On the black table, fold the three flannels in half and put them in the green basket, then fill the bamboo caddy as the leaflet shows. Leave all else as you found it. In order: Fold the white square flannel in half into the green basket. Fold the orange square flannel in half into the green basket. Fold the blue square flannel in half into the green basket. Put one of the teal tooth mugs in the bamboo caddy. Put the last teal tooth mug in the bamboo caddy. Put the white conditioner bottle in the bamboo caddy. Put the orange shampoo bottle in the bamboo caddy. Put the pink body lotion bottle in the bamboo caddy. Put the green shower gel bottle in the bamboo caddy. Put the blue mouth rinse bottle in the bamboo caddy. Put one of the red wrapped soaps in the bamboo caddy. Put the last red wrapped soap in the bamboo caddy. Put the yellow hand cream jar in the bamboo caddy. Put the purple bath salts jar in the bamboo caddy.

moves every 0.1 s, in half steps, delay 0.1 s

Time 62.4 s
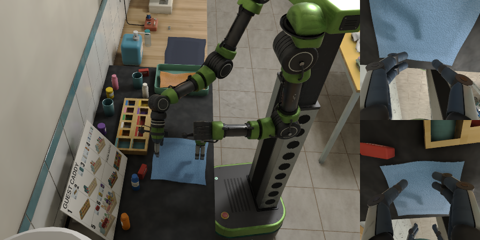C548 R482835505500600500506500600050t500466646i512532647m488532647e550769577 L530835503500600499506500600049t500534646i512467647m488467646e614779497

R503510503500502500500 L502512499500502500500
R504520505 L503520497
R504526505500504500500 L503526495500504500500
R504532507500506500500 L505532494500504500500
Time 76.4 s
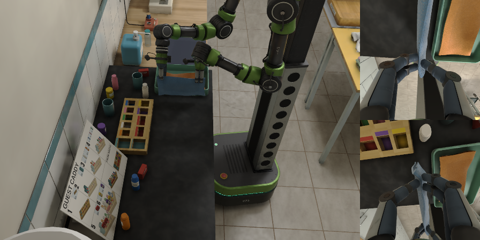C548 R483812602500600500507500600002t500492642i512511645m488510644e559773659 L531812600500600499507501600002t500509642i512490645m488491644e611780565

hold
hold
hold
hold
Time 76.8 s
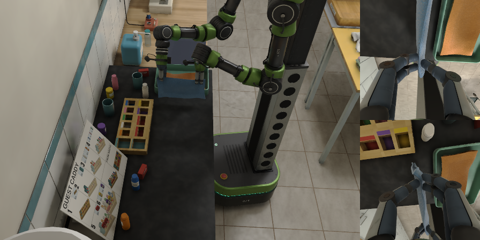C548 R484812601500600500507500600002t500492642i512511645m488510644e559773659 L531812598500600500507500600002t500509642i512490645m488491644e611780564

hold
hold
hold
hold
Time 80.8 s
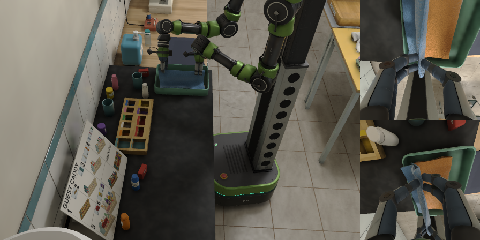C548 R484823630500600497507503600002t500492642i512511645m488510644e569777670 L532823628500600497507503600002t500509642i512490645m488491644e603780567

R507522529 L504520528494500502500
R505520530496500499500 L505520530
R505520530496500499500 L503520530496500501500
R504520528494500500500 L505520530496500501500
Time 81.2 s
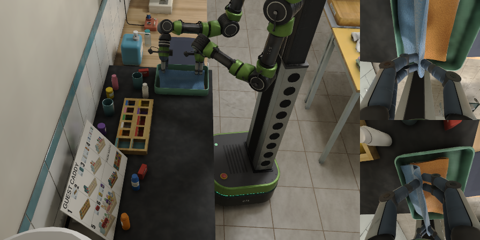C548 R485827634500600495507505600002t500492642i512511645m488510644e571778672 L532827633499600495507506600002t500509642i512490645m488491644e601780568

R504522528 L504520528494500500500
R504522528494500502500 L504522528494500500500
R504522528494500502500 L504522526494500500500m500519491
R504524526494500502500 L506524525
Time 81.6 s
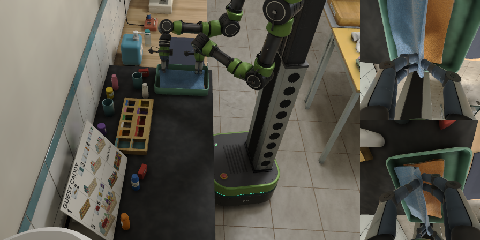C548 R485831639499600491507509599002t500492642i512511645m488510644e572778673 L532831638500600491507509599002t500509642i512490645m488491644e598780570

R504524526494500500500 L504524526494500502500
R503524524494500500500 L504524526
R503524524 L503524524494500502500
R503524524496500501500 L504524522496500501500
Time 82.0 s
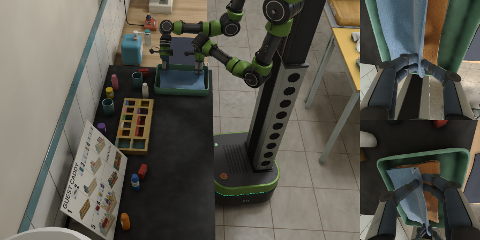C548 R485836644499599487507513599002t500492642i512511645m488510644e573778674 L533836643499599487507513599002t500509642i512490645m488491644e595779574

R504522522496502501500 L505522524496500501500
R504522522496500501500 L504522522496500501500
R504520522496500501500 L504520522496500501500
R504518520496500501500 L504520520496500499500
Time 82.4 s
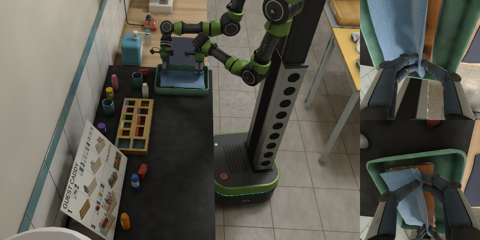C548 R486840648499599485507515599002t500492642i512511645m488510644e574779675 L533840647499599484507516599002t500509642i512489645m488491644e593779576

R503516518496500501500 L503518518
R502514514 L502514514498500501500
R503510510498500501500 L502508508
hold
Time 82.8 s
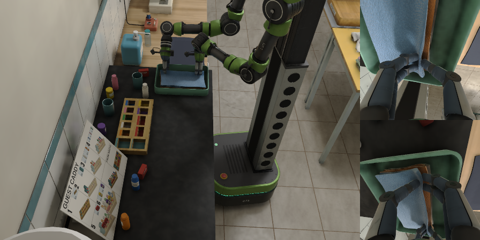C548 R486842651499598483507517598002t500492642i512511645m488510644e574779676 L533842649499598483507517598002t500509642i512489645m488491644e592778579

L502500499500500500500
hold
L502500499
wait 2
R503498497 L503500497
R503498495
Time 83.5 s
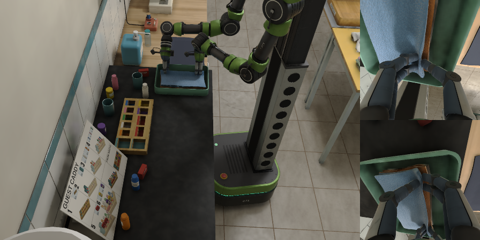C548 R486843651498598482507518598002t500492642i512511645m488510644e574779676 L533843650499598483507517598002t500509642i512489645m488491644e592778579

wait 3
Rt500522487i500481491 Lt500478487
Rt500513493i500489495m500490496 Lt500486492i500512494m500510495
Rt500496500i500504500m500504500 Lt500503500i500497500m500495501
Rt500483503i500514502m500515502 Lt500516503i500486502m500484503
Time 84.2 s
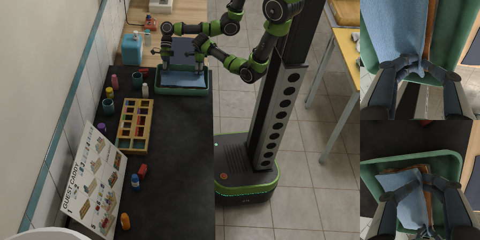C548 R486843650498598482507518598002t500491642i512511645m488510644e574779676 L533843649499598483507517598003t500510643i512490645m488491644e592778579

Rt500481503i500516502m500517502 Lt500518503i500483502m500482502
Rt500483503m500514502 Lt500516503m500485502
Rt500493501i500506501m500506501 Lt500509501i500493500m500493500
Lt500502500i500498500m500498500
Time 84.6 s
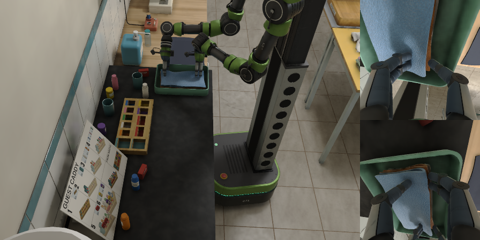C548 R486843650498598482507518598037t500472645i512526647m488526646e574779676 L533843649499598483507517598038t500528646i512474647m488474647e592778579

Ri500501500m500501500 L501498498t500501500i500499500m500499500
R502492499 L502490499
R502484501t500499500i500501500m500502500 L502480501498500501500t500502500i500498500m500498500
R503478503i500501500m500501500 L503468503
R503474503t500498500i500502500m500502500 L504462505500500500500i500498500m500498500
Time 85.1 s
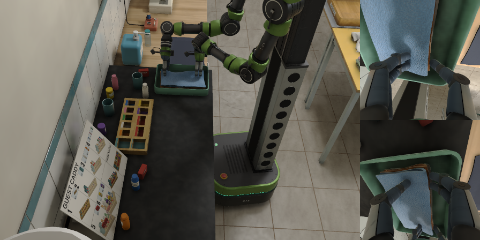C548 R486841651498598482507518598038t500472645i512527647m488527647e574779676 L533841649499598482507518598040t500529646i512472647m488472647e592778579

R503472503i500502500 L501456504504500501500
R502468501t500498500i500503500m500502500 L500452500506502500500i500499500m500499500
R501466502502500499500i500502500 L499446490511502501500m500499500
R499464502t500498500i500502500m500502500 L499444477512500498500
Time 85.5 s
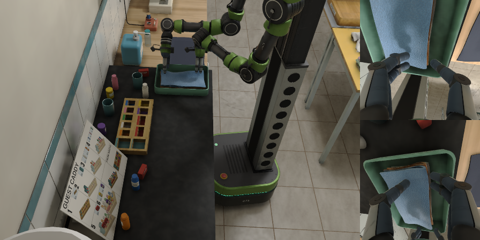C548 R486836651498598482507518598042t500470645i512529647m488529647e575779676 L533833650498599485507516598043t500530646i512471647m488471647e592778578

R495464506506500498500 L500450458510498499500
R494462508506500500500t500498500i500502500m500502500 L501460439507498496500
R493462512508500500500t500498500m500502500 L498474423503500497500
R494462514510502499500t500496500i500504500m500504500 L497484413499504498500
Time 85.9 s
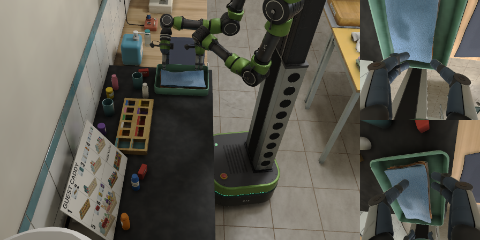C548 R485831652499599485507515599045t500468645i512531647m488531647e574779676 L533826645499600490507510599043t500530646i512471647m488471647e595779574

R494466516512500498500t500497500i500503500m500503500 L496492409498506501500
R496470520511496497500t500496500i500504500m500504500 L495494406497508503500
R497476524510494497500 L494498404497512505500
R494480529510494497500t500497500i500504500m500504500 L493498402497514505500
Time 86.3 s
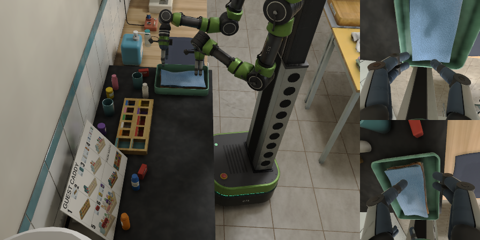C548 R484825655500600491507509599052t500465645i512534647m488534647e572778676 L532824629499600490510510599043t500530646i512471647m488471647e600780568

R493482531508494498500 L495500399498518507500
R491484534506496498500t500497500i500503500m500503500 L497502399498520509500
R491486534506496498500 L500502396498524513500
R493490533t500497500i500502500m500502500 L501504393499528517500
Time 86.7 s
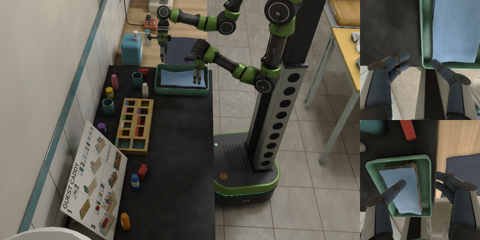C548 R482822662501600496504504600059t500461645i512538647m488538647e567777677 L530824610493599490521511597043t500530646i512471647m488470647e610780564

R493490531504498499500 L502502395501532518500
R493490531t500498500i500502500m500502500 L501502399502536522500
R493492531502498501500 L499498413503538524500
R492494530502498501500t500498500i500502500m500502500 L497496426504538526500
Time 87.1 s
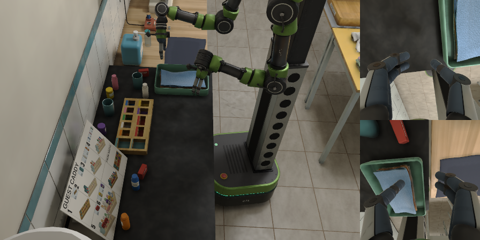C548 R481821667502600498502502600063t500459645i512539647m488539647e565777678 L530824592480598494538513592043t500530646i512471647m488470647e619778563

R494496529t500499500 L491494442504536528500
R494494529502498499500t500498500i500502500m500502500 L486492454505536530500
R494496529502498499500t500499500 L478490461503534530500
R493496527 L475488466501532531500
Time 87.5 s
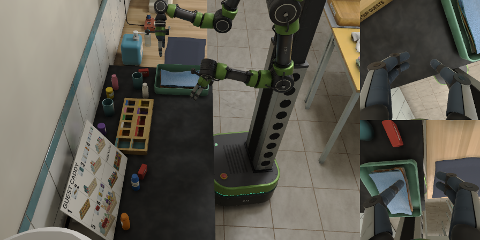C548 R479820672502600499501501600066t500458645i512541647m488541647e563776679 L527823582464593504554518582043t500530646i512471647m488470647e624778566

R497498518502498501500 L480490477498522521500
L490494488
R502498501
R502498499500500500500
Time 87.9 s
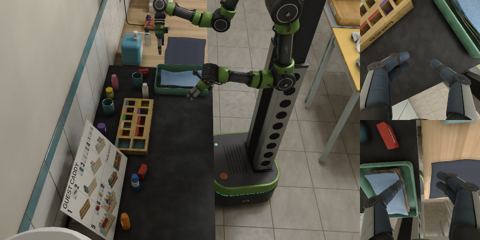C548 R478820675501600500500500600067t500457645i512541647m488541647e562776680 L524822579454588508561525575043t500530646i512471647m488470647e624778568

hold
R502498501t500499500i500501500m500501500 L501500496499500502500
R500498508 L491500478493508511500
R499498517 L482500455482518518500
R497498524500498500500t500499500i500501500m500501500 L479502437473524521500
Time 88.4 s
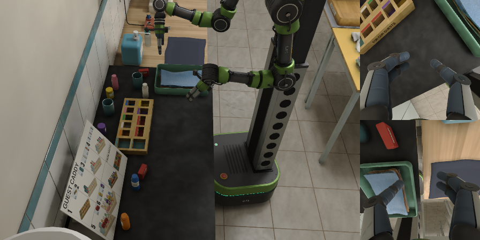C548 R478820677502600500500500600068t500457645i512542647m488542647e562776680 L522822576450586507563531571043t500530646i512471647m488470647e624778568

R495498526t500499500i500502500m500502500 L483502428468524518500
R495498525501498502500 L487504422462522513500
R495498525501498502500t500499500 L493504421461522510500
R497498524501496502500t500499500 L497502420460522506500
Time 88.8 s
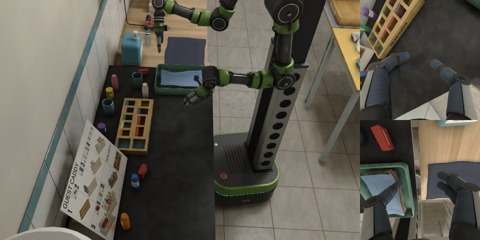C548 R477820680501600500499500600070t500456645i512543647m488543647e560775681 L519822564443582499568548556043t500530646i512471647m488470647e624778569

R497498524t500498500i500501500m500501500 L501502420459522502500
R498500521 L503500420458522500500
R498500521501498502500i500501500m500501500 L506498421459522496500
R498500521i500501500m500501500 L508496422460524493500
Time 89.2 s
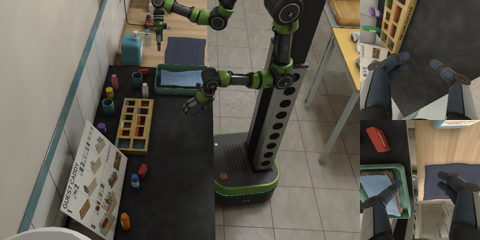C548 R476820685501600500497500600073t500454645i512544647m488544647e559774683 L519823548441579486574560530043t500530646i512471647m488470647e622778570

R498500520501496502500 L511494426462524491500
R500500513 L516492428463526488500
R502498506500498500500 L517492430465528488500
R502498501 L518494434470530484500
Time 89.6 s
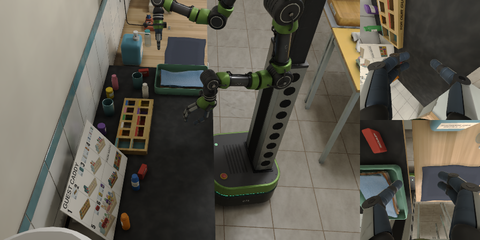C548 R475820688500600500496500600073t500454645i512545647m488545646e558774684 L521822537443579479580560508043t500530646i512471647m488470647e621778571

L516496437473532481500
L515498439479532477500
L513502440482532474500
L511504438485532471500
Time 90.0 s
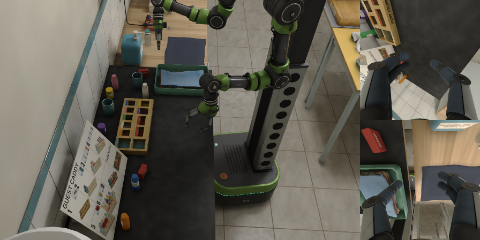C548 R475820688500600500496500600073t500454645i512545647m488545646e558774684 L523822525449583478586548481043t500530646i512471647m488470647e617779571

L506506438488532468500
L505506434492530465500
L503504432495528464500
L503502432499526463500
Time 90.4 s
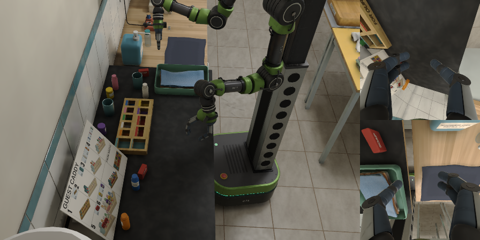C548 R475820688500600500496500600073t500454645i512545647m488545646e558774684 L524823514462591481588529462043t500530646i512471647m488470647e607780568

L500500431502526464500
L500496431506526463500
L501490433508524464500
L500484437511520467500
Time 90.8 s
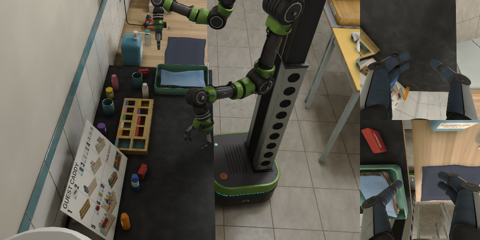C548 R475820688500600500496500600073t500454645i512545647m488545646e558774684 L524823502481597489585511449043t500530646i512471647m488470647e594779560

L499482442514518469500
L501478448515516473500
L501478456514514477500
L502484470509510487500
